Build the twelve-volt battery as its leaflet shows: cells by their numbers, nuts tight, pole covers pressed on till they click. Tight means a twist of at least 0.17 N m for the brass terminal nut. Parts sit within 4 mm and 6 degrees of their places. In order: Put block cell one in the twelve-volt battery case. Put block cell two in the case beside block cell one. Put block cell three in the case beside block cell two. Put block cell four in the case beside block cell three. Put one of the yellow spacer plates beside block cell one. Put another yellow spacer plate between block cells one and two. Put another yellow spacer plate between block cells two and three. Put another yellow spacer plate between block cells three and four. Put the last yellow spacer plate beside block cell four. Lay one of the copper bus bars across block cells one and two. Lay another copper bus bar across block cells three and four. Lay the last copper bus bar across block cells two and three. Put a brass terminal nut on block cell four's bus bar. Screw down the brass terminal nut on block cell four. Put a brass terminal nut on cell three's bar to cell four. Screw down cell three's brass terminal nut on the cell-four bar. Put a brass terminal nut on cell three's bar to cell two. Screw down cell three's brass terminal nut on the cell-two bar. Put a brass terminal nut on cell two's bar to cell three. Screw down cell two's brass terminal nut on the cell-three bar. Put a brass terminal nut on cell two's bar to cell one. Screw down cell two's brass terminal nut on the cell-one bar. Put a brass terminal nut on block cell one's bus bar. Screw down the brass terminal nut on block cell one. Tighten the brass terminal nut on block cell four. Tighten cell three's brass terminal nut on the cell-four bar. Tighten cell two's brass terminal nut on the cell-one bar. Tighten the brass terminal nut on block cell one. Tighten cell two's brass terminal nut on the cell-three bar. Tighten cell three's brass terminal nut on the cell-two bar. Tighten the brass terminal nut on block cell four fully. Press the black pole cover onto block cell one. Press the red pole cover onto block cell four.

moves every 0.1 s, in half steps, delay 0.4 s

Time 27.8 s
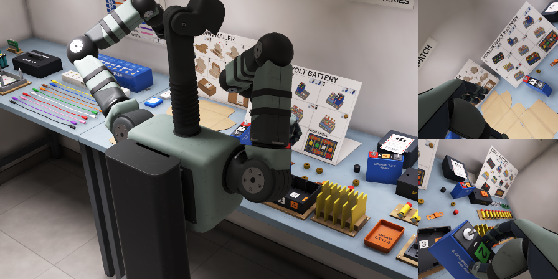C529 R547704605500600500596500472034t513516604i520563605m506563606r491535547e531617561 L467668684500600499437499422081t513510603i518411604m503411605r489410602e398640638

R503512492
hold
hold
hold
B501501500
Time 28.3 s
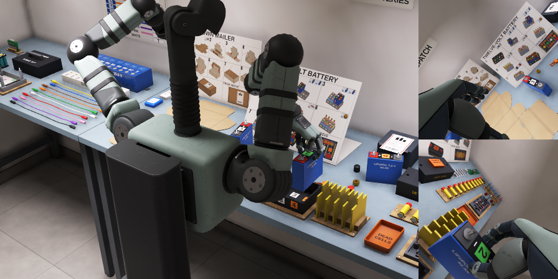C529 R557710595499600500578500437034t513516605i520563605m506563606r491535547e535619562 L467668684500600499437499422081t513510603i518411604m503411605r489410602e398640638

B505509500
B511522500
B517535500
B522544500
B525549500
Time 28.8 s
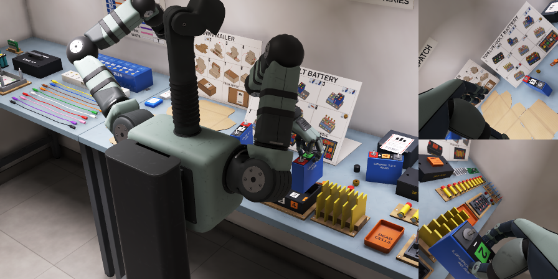C529 R557710595499600500578501437034t513516604i520563605m506563606r491535547e534619563 L467668684500600499437499422081t513510603i518411604m503411605r489410602e397640639

B524547500
B521541500
B516530500
R505492484 B509517500
hold
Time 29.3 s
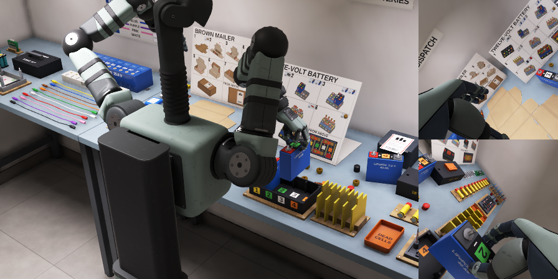C529 R547710618499600500578500437034t513516605i520563605m506563606r491535547e524619587 L457668707500600499437499422081t513510603i518411604m503411605r489410602e387640662

hold
hold
hold
hold
hold
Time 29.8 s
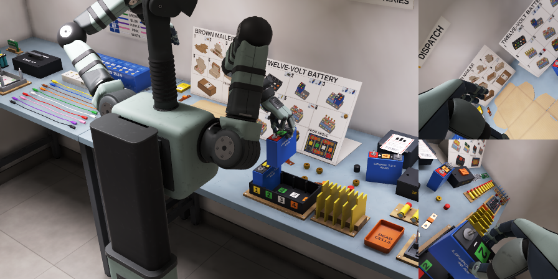C529 R542710629499600500578500437034t513516604i520563605m506562606r491535547e521619595 L452668718500600499437499422081t513510603i518411604m503411605r489410602e383639671

hold
hold
hold
hold
R498518498
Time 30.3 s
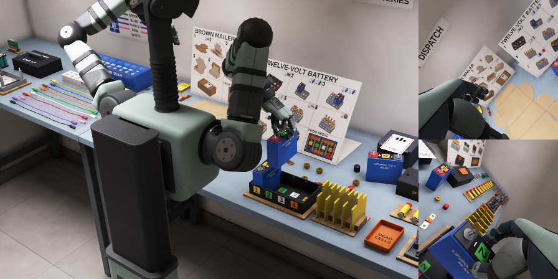C529 R542710629500600500578500437034t513516605i520563605m506562606r491535547e520619596 L452668718500600499437499422081t513510603i518411604m503411605r489410602e383640671

R498544500t501532489r500501500
R500564498
R502570496500502498500
R500560496
R500542496500500500500
